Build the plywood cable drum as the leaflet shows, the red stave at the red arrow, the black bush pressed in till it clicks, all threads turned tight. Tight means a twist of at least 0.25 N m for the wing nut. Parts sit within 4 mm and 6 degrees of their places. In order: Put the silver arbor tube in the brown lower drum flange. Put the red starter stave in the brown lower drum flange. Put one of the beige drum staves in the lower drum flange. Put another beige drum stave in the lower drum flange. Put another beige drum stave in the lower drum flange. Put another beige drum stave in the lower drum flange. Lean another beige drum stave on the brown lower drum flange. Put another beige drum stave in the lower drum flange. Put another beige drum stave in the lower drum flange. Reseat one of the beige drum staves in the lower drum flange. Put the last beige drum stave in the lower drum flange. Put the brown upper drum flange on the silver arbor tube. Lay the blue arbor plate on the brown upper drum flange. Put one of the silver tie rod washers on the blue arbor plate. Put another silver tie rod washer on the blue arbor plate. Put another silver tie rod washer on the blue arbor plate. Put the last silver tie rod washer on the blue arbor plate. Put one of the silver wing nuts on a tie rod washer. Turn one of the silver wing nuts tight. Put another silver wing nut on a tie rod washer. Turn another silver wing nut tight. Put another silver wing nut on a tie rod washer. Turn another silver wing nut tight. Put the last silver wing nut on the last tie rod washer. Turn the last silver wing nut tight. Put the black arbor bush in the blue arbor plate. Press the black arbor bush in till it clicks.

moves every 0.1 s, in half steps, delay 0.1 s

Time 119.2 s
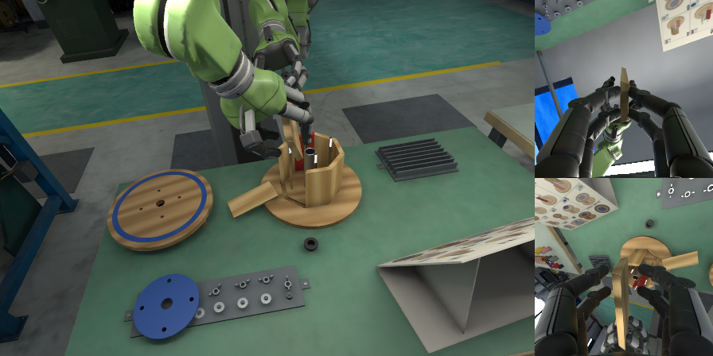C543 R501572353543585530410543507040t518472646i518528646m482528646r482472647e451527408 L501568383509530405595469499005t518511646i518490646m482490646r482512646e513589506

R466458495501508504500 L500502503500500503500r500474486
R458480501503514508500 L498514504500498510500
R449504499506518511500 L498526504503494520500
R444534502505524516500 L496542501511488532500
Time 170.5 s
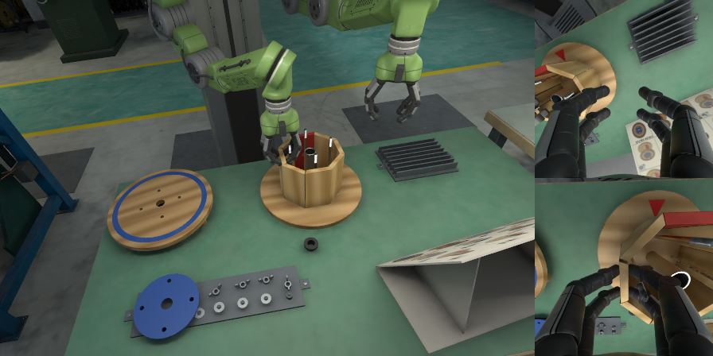C543 R498627406500600501599500515005t518490645i518511646m482511646r482490645e448585461 L564601410499600500596501473039t518528646i518472647m482472646r482528646e536556479

Ri500501500m500501500r500499500
Rt500499500i500501500m500501500r500499500
Rt500499499i500501499m500501499r500499499
Rt500498500i500501500m500501500r500499500
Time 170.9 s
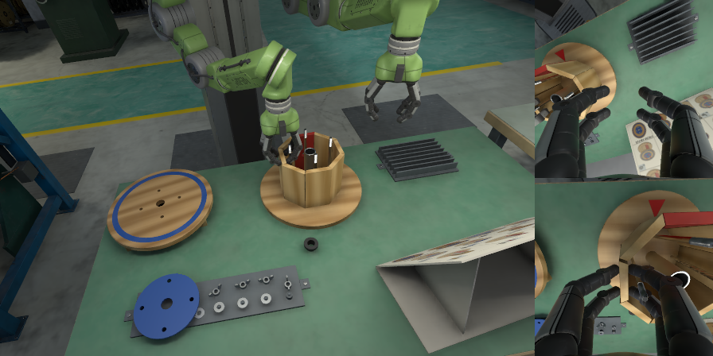C543 R498627406500600501599500515011t518487646i518513646m482514646r482487646e448585461 L564601410499600500596501473039t518528646i518472647m482472646r482528646e536556479

Ri500502500m500501500r500499500
Ri500501500m500501500r500499500
Rt500501500
Rt500499500i500501500m500501500r500499500
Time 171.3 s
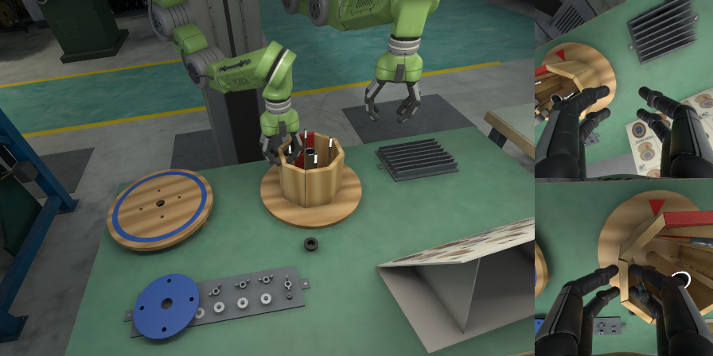C543 R498627406500600501599500515013t518486646i518515646m482515646r482486646e448585461 L564601410499600500596501473039t518528646i518472647m482472646r482528646e536556479

Ri500502500m500502500r500498500
Rt500498501m500502501r500498501
Rt500498501r500498501
hold
hold
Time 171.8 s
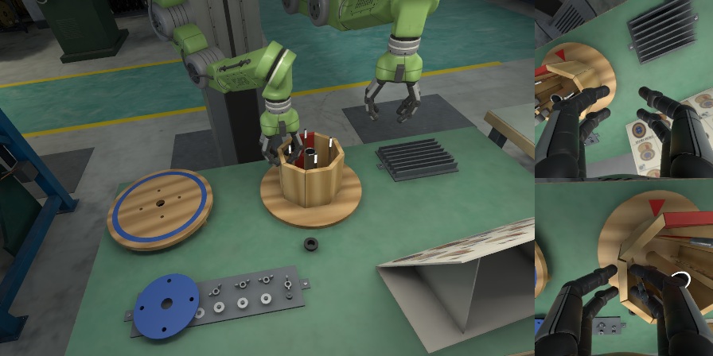C543 R498627406500600501599500515017t518484647i518516646m482517647r482484647e448585461 L564601410499600500596501473039t518528646i518472647m482472646r482528646e536556479

R498480504 L482498509
R498460504 L464498519
R500444503 L448498527
R498440501 L441498532
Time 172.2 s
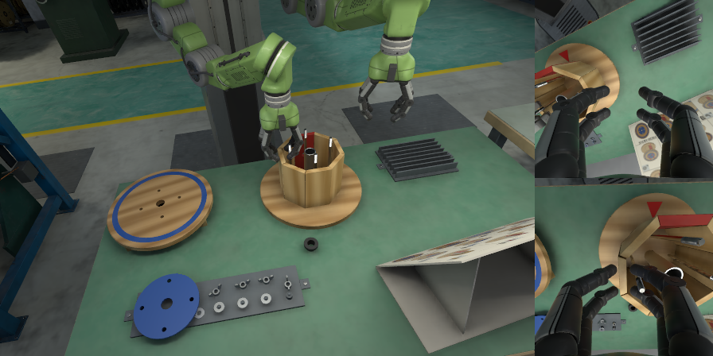C543 R498620406500600501599500515017t518483647i518516646m482517647r482483647e448581460 L558601413500600500596500473039t518528646i518472647m482472646r482528646e532558483

R498444501498498501500 L446498528
R498458501 L460498520
R500474503500500500500 L477500513
R500488500 L489500506
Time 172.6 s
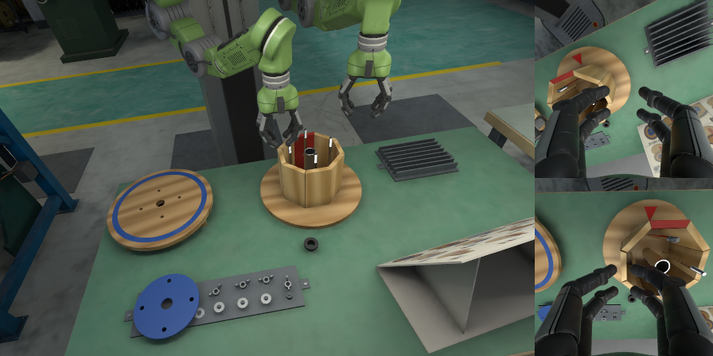C543 R498611407500600500599500516017t518483647i518516646m482517647r482483647e449575460 L549601417500600500596500473039t518528646i518472647m482472646r482528646e528559488

L497500502
Re493474508
hold
R498498504
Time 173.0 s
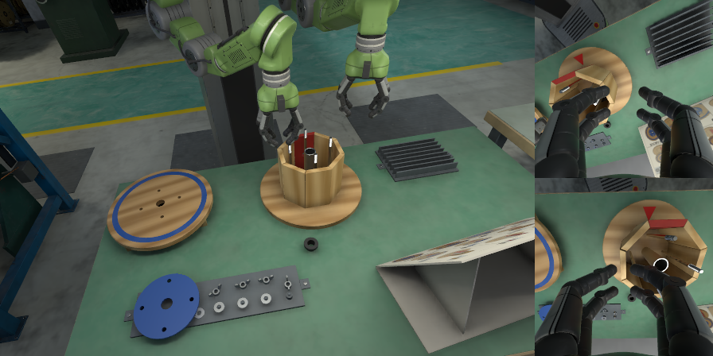C543 R498611406500600501599500515017t518483647i518516646m482517647r482483647e449575460 L549601417500600500596501473039t518528646i518472647m482472646r482528646e528559488

hold
B497494500
B492484500
B487472500
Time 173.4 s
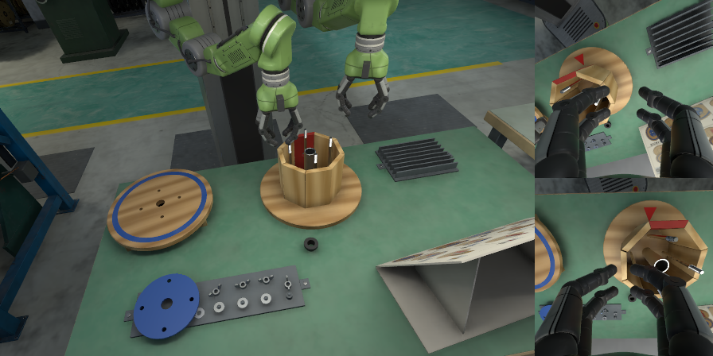C543 R496611407499600500599501515017t518483647i518516646m482517647r482483647e446575460 L547602417499600500596501473039t518528646i518472647m482472646r482528646e525559489

R486498501499500498500 B482462500
B477453500
B474446500
B472442500
